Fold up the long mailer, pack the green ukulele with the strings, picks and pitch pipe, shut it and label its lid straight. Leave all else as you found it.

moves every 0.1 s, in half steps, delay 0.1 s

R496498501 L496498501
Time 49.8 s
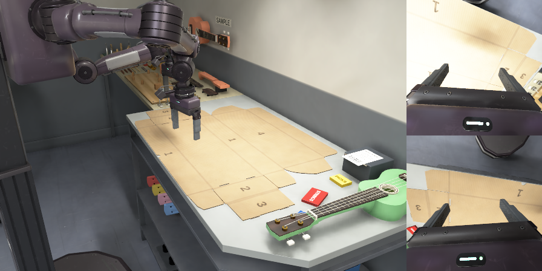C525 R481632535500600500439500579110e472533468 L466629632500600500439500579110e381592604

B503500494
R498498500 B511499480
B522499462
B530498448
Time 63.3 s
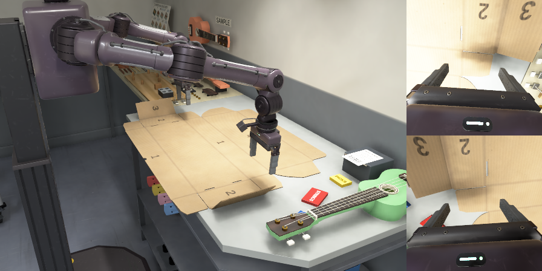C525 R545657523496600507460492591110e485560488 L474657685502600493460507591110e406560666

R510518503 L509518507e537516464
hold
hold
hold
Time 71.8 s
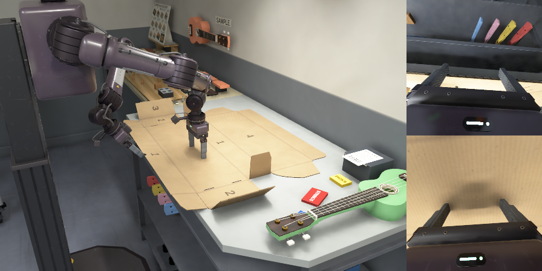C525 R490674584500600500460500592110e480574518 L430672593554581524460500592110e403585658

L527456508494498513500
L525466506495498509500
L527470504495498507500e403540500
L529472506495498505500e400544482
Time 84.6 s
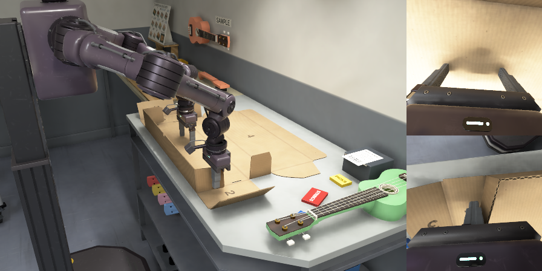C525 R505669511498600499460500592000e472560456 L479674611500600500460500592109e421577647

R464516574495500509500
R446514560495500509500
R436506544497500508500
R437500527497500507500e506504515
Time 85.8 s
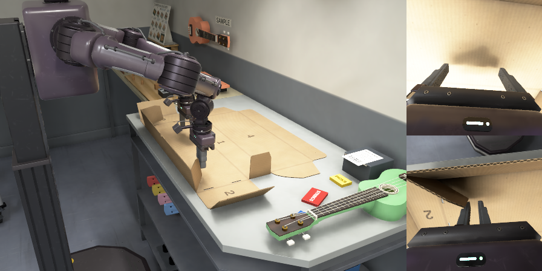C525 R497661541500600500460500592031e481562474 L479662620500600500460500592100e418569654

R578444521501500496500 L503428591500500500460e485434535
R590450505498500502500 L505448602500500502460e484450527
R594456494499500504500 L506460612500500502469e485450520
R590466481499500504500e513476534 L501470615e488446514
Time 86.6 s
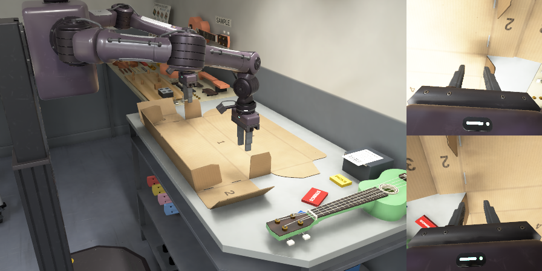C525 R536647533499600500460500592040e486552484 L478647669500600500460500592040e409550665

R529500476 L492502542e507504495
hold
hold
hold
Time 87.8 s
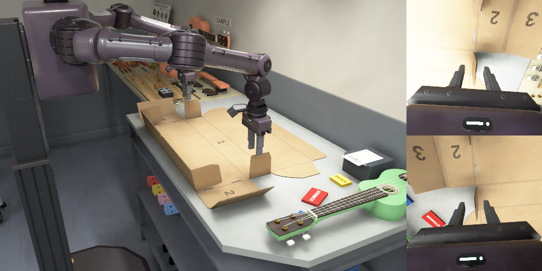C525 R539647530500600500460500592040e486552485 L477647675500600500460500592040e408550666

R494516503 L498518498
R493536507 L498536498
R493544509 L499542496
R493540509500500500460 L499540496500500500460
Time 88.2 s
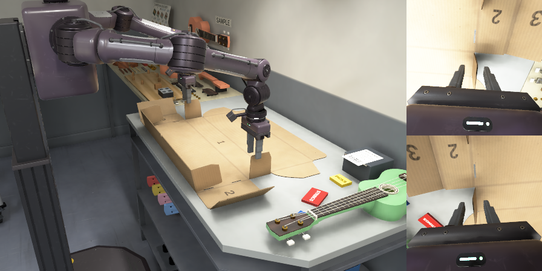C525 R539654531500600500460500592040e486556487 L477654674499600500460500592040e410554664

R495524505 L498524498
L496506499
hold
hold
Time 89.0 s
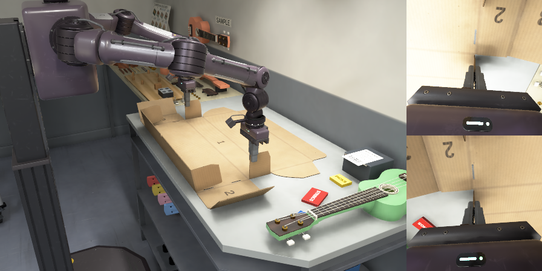C525 R538657532500600500461500592002e486557488 L477657674500600500461500592002e410556664

R489502495506500487500 L491502495506500485500
R483504492512500472500 L483506492512500470500
R474508490518500459500 L474508490516502457500
R468510486521500452500 L468510488517502451500e382504547
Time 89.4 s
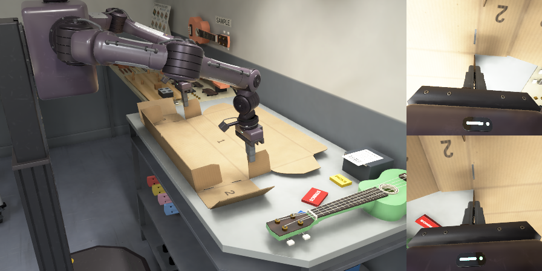C525 R535657531520598508461500592002e481557471 L474656673520598509461499592002e394555673

R464516487521498450500e443508399 L465516485519500449500e387510532
R462518485520500455500e446506421 L463520483517500453500
R461524483512500474500e463508453 L461524483510500474500
R463530485e486508484 L461530483
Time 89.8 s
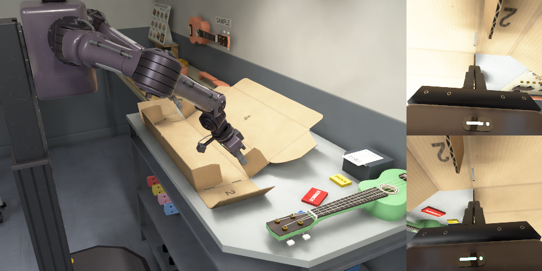C525 R529657528551583521461500592002e471558454 L469657670551583522460500592002e375556677

R465534485497500510500e498506498 L465534485495500509500
R463538485494498517500e503508506 L463538485492502515500
R470536488
L478532491
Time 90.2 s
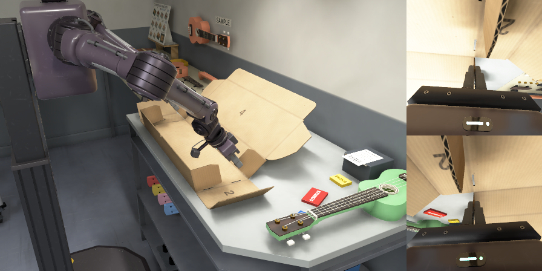C525 R525660526551583521461500592003e468559451 L464660668551583522460500592003e371557677

hold
hold
L492520497
R492522497495500511506 L492520497495502509506
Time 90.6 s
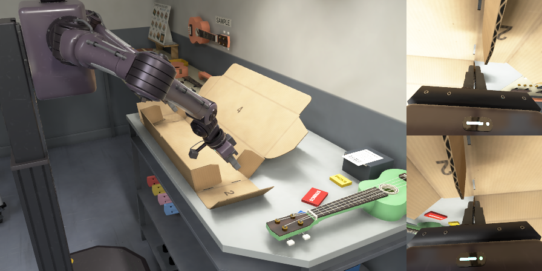C525 R524660526550584521461500592002e468559451 L464660668550584522460500592002e371557677

R485524494494500517500 L485524494492502515500
R478528491492498525500 L478528491489500524500
R474536490486498532500 L474534490486500532506
R472538490487500536506 L474534490485502533500
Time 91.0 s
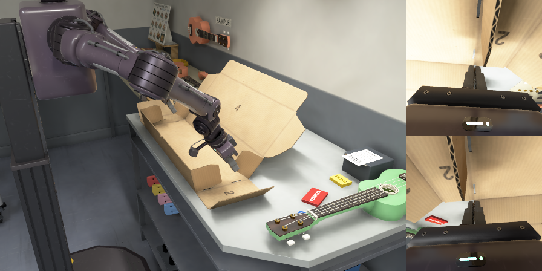C525 R522662525542589518461500592003e469559452 L462662667541589518460500592003e373557677

R475538492488500532500 L476534489486500530500
R477536493490500526500 L478532491490500526500
R479534493493500521500 L480532491491500522500
R481530493495498519500 L483530492492500515500
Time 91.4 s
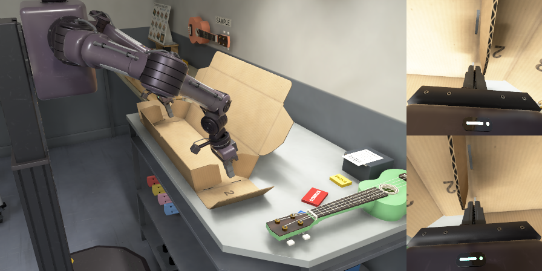C525 R518668523523597509462500592003e475560460 L457668665522597510460500592003e382559676

R487522496 L487522496495500511500
hold
hold
L496508499
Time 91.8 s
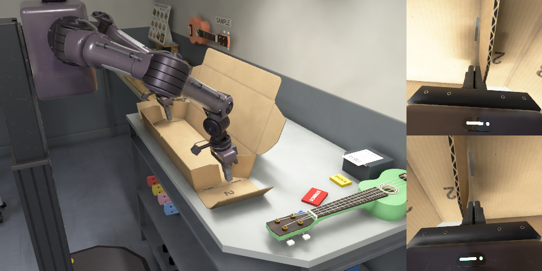C525 R517670523519598508461500592003e475561461 L456670665518598508460500592003e384559675

R496508499499500504490 L496508499498500502540
L496506499498502502540
R496508499 L496504499498502502540
L498504498498500502540
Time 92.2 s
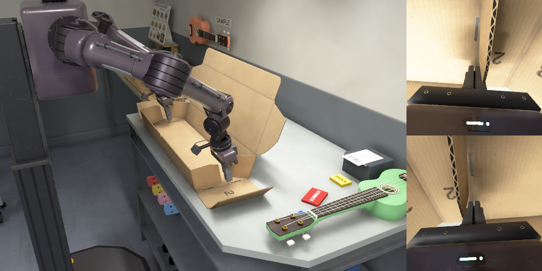C525 R517670523518598507461500592003e476561462 L456670665518598508461500592003e384559675

L498500500500500502540
L498488500500500500536
L500484500499500504500
L509494505491500523500e558494483
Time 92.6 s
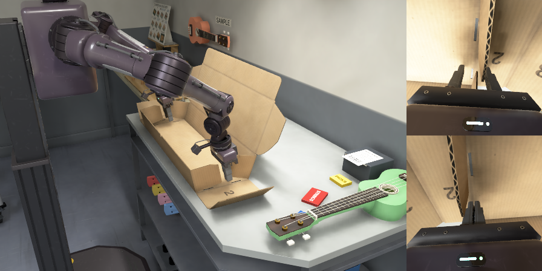C525 R517670523518598507461500592002e476561462 L456669665516598507461500592054e384559675

L516504510484500543500e611496460
L515506508484500541500e608506452
L508510501491500520500e560512469
R496510499500498502540 L494522499
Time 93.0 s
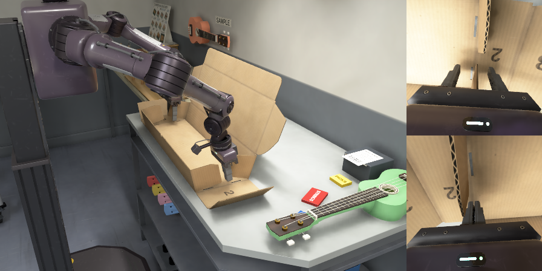C525 R517670523518598508461500592002e476561462 L459669667493600497461500592060e402559669

R496510501500500502540 L483532496
R496508501498500502540 L475536494
R496506501499500504540 L468538490
R498480500497500508540 L471540492
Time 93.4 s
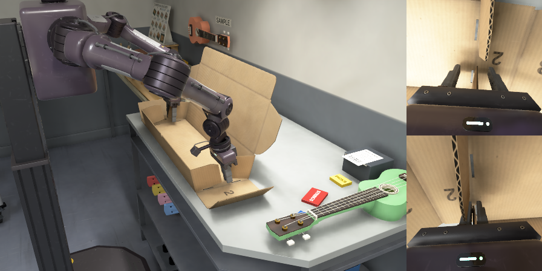C525 R516671523518598508461500592024e476562462 L456671665495600497460500592060e399560670

R496434499494500515500e509466505 L477542495
R497402496493500519500 L484542498
R499398494491500523500 L488536502
R501418478499500522500
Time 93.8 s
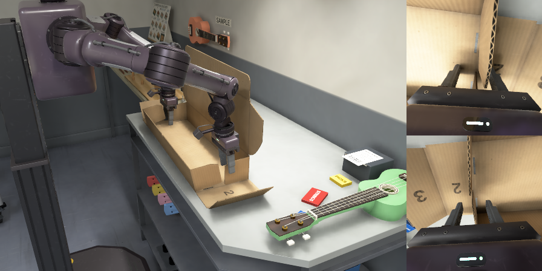C525 R516656521507600504461499592049e477556462 L454674664495600498460500592060e398561670

R511456450517498520500
R519488424529498520500
R522506412537500519500
R525512409539500517500
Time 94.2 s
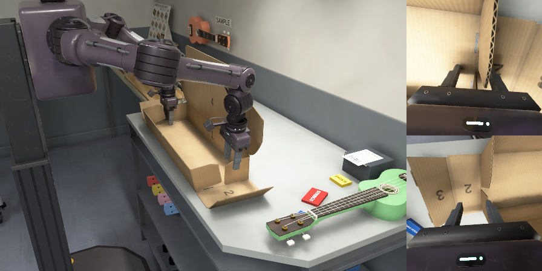C525 R519648506490597523462475589049e470553452 L454674664495600498460500592060e398561670

R525514407539500517500
R522512416537500517500e515510520
R518510431532500514500e530508540
R517506439528500510500e541514557
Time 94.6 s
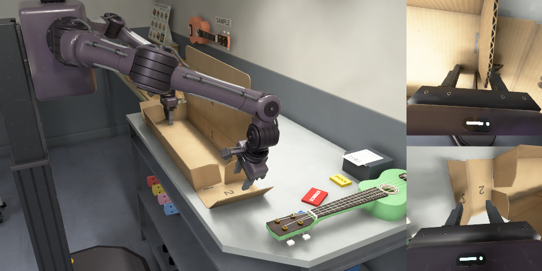C525 R524651488479586547467449579049e470555453 L454674664495600498460500592060e398561670

R515502451521500507500
R511496478
hold
hold
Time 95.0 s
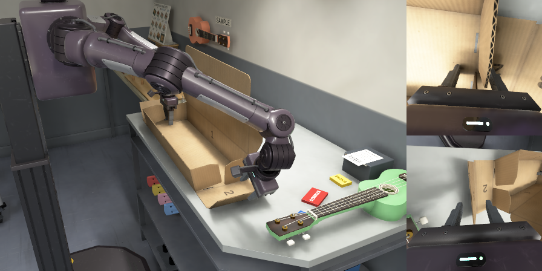C525 R527651479476579557469438572049e477558463 L454674664495600498460500592060e398561670

hold
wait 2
R501500506
R503500508
hold
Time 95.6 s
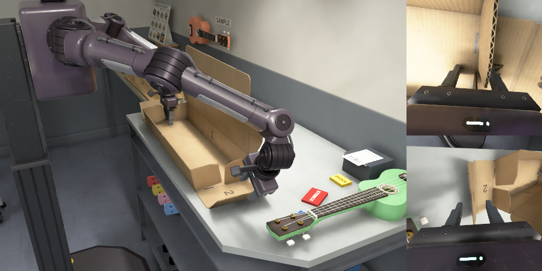C525 R527652480476579557469438572049e477558463 L454674664495600498461500592060e398561670

hold
R497502507
R491520522498502500500
R485540537496502499500
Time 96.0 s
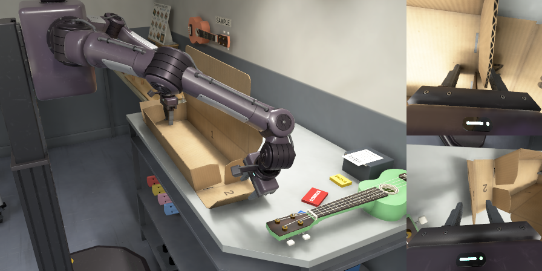C525 R527652481476579557469438573049e476559462 L454674664495600498461500592060e398561670

R484548545496502499500
R486544542496502499460
R492526527496502499460
R497508510498502498460
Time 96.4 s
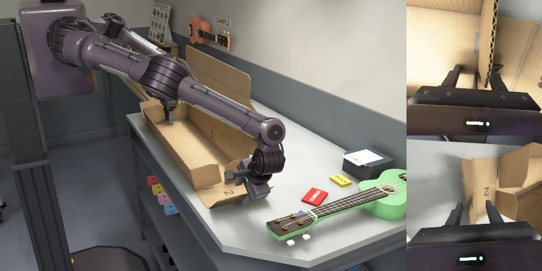C525 R523662489477581555470441575049e474563460 L454674664495600498461500592060e398561670

R500500502500500498460
R500498502500500500469
R501498504
hold
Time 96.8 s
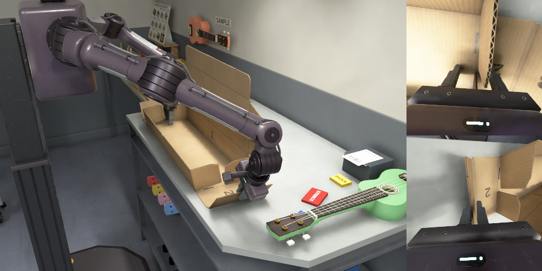C525 R523663489478581554470441575009e473563459 L454674664495600498461500592060e398561670

hold
R499498506498500500500
R496482513485500496500
R491462522472500490500
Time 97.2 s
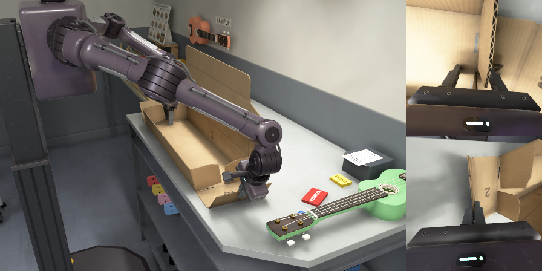C525 R523663489478581554470442575002e473563459 L454674664495600498461500592060e398561670

R486446532464498487500
R484436543460500486500
R480434555455500484500
R475438566453500483500
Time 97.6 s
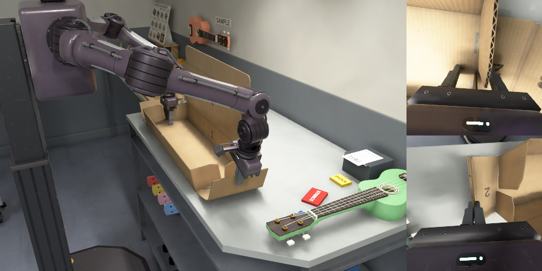C525 R521650495490597524464474590002e467553449 L454674664495600498461500592060e398561670

R472446575453498483500e539478543 Le515516490
R469456581453498485500e559468574
R470470583455498484500e568458605 Le517512489
R469484581458498486500e566446636
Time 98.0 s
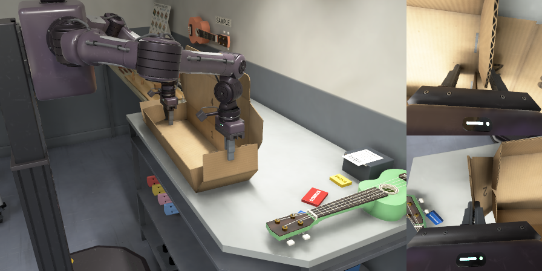C525 R515640508504599490463511592002e475549458 L454674664495600498461500592060e399561670

R471494577462500487500e553442656
R474502570464500489500e531444669
R483504551475500492500e511466632
R490504530485500494540e499484579
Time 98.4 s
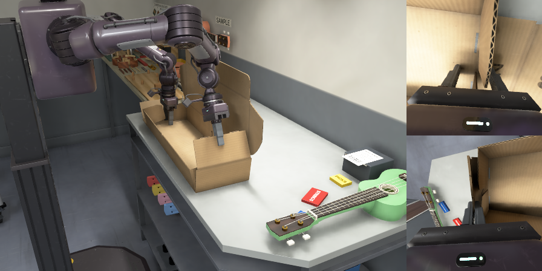C525 R509637525517588456467547582002e486535499 L454674664495600498461500592060e399560670

R502498500502500502540e495474507
R511490476522498509540e491470426
R520480455534500513540e481472369
R524474442539500517540
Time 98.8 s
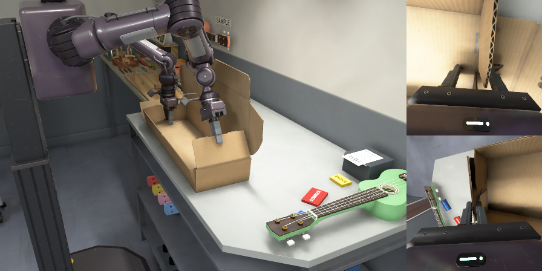C525 R509636524517590459466544583016e485531496 L454674664495600498461500592060e399560670

R527470435545500518529
R527470433547500519500
R499492466537500515500
R462522514519500507464
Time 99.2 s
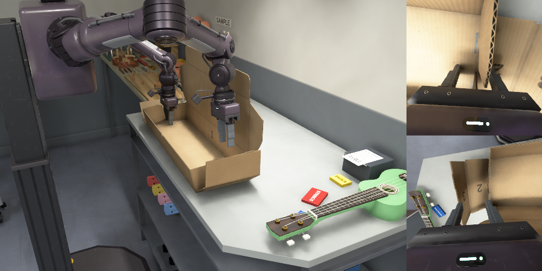C525 R515630508502600495463506593060e472532458 L454674664495600498461500592060e399560670

R444548534507500503500e498540486
R447564528e503546492
R466570513e506546499
R486566504e506542501
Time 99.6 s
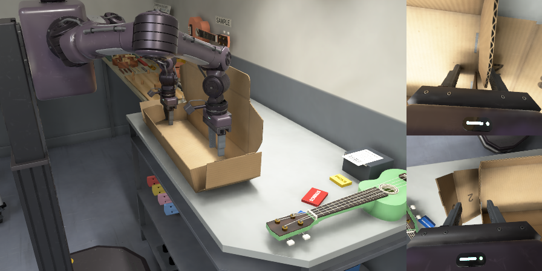C525 R504641513500600500462500593040e472541456 L454674664495600498461500592060e399560670

R496544503
R499516504
hold
hold
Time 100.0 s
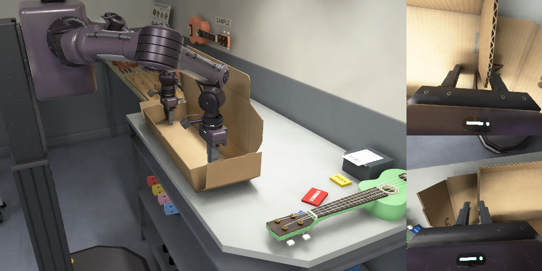C525 R503649513500600500462500593020e473544456 L454674664495600498461500592060e399560670

R507510505
R513518506
R513520508e507518509
R511514508e507518505
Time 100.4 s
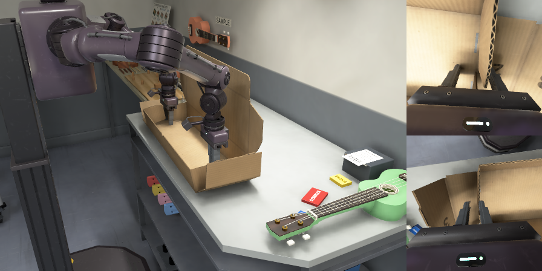C525 R505651513500600501462499593020e474545458 L454674664495600498461500592060e399560670

R508470503
R512420496498500500540
R530404482500500500500
R549420459502500502500
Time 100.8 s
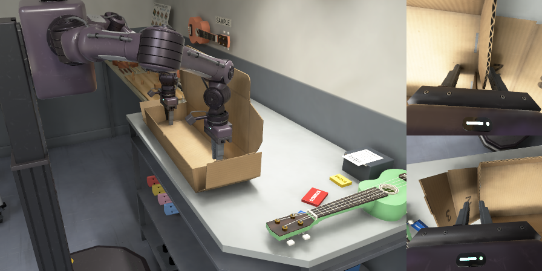C525 R508641513500600500462499593020e472543455 L454674664495600498461500592060e399560670

R566458412509500505500
R572498372515500508508
R557528379522500509500
R536548414525500508500e490512489
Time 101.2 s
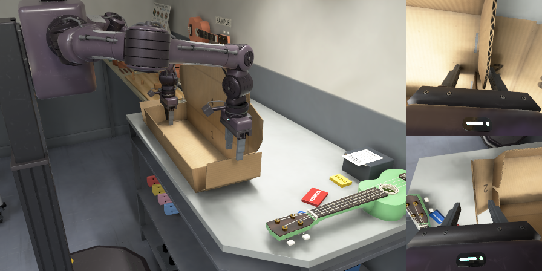C525 R522634491495599510463489592060e466545448 L454674664495600498461500592060e399560670

R515572463523500509500
R503586504521500507500
R492590527517500506500
R485580538513500504500
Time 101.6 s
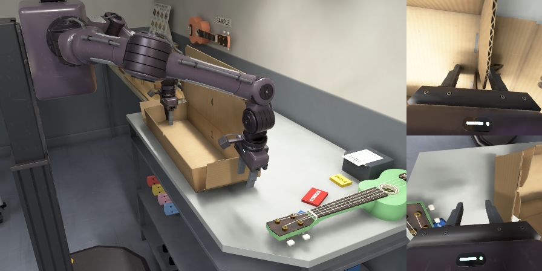C525 R525651484488595528464470588048e469550451 L454674664495600498461500592060e399560670

R481562549508500503500
R479540554507500503500
R481506551504500501500
R483478547
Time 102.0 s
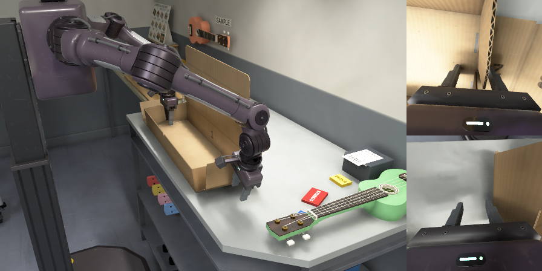C525 R521663494485593534465463586048e471555453 L454674664495600498461500592060e399560670

R483466547
R483464547e495482493
R483464547
R483462549
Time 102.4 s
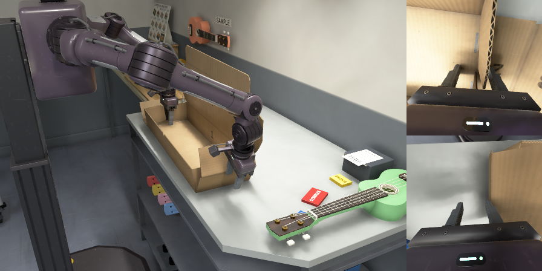C525 R517656504486593535465463586048e469551451 L454674664495600498461500592060e399561670

R482464555
R478470560
R475488566
R474504569
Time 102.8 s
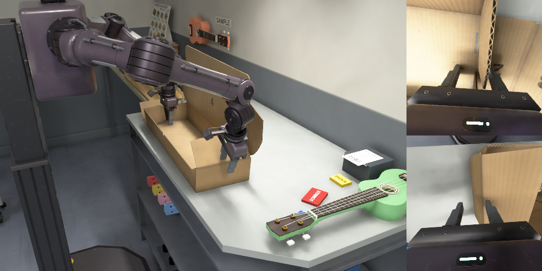C525 R513649514486593535465463586048e469550451 L454674664495600498461500592060e399561670

R480516555496500499500
R487520538492500497500
R493514521493500497500
hold
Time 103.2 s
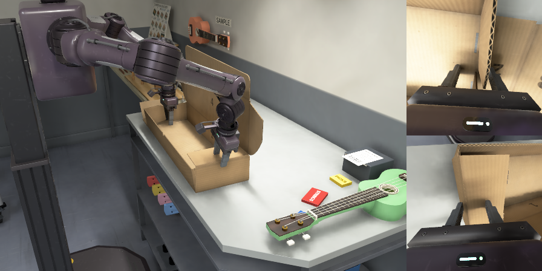C525 R509652525487594531465467588049e473552455 L454674664495600498461500592060e399560670

hold
R497516507494500499500e506496511
R497528507490500497500
R497532507487500496500
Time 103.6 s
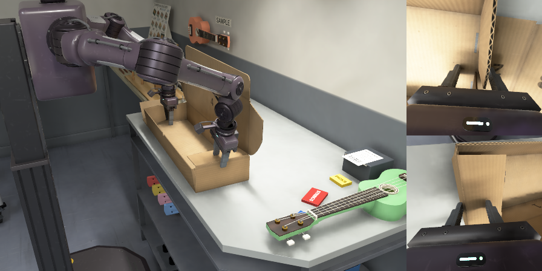C525 R509653525489596527464471589049e474551458 L454674664495600498461500592060e399560670

R497534505485500494487
R498532502481500495500
R500532498479500493500
R503534492477500491500
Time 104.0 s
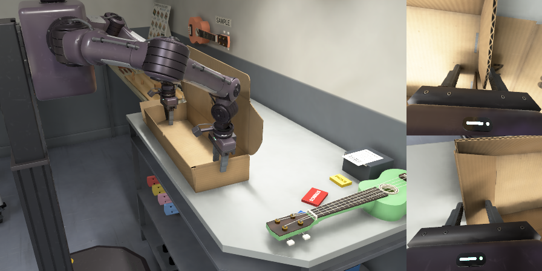C525 R509658525493598516463482591048e477552462 L454674664495600498461500592060e399560670

R506536483472500490500
R509544477468500488500
R511548466466500487500
R513538464468502488500
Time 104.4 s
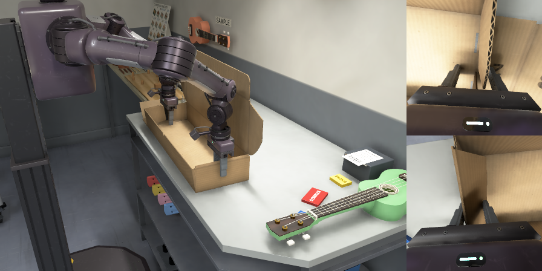C525 R510666522502600494462506592037e482555473 L454674664495600498461500592060e399560670

R512528468473502492487e515510544
R508530475483500494500e508512529
R505534479e505514520
R502536484e502516514
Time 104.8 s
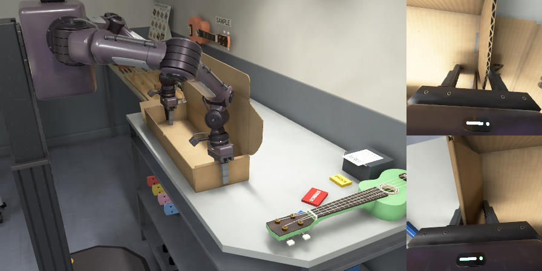C525 R511671519508598482463520591037e484557480 L454674664495600498461500592060e399560670

R502536486
R504536483
hold
R502536484494502499500
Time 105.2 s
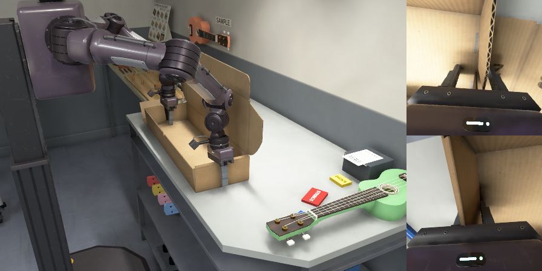C525 R511672519508598481463520591025e484558480 L454674664495600498461500592060e400560669

R502534484
hold
hold
hold
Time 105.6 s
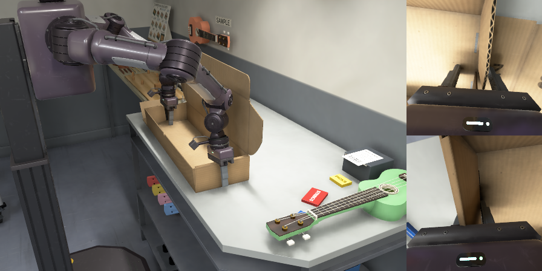C525 R512672519508598480463522590026e484558481 L454674664495600498461500592060e399561669

hold
hold
R501528490 L494476503499502504490
R499524494 L497424505500502500500
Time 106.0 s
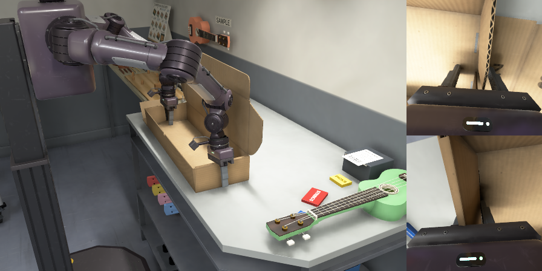C525 R512672519508598480463522590026e484558481 L454674664495600498461500592060e399561670

L506388501503502493500
L502382502503502493500
L493408519493502491500
L482444543482500488500
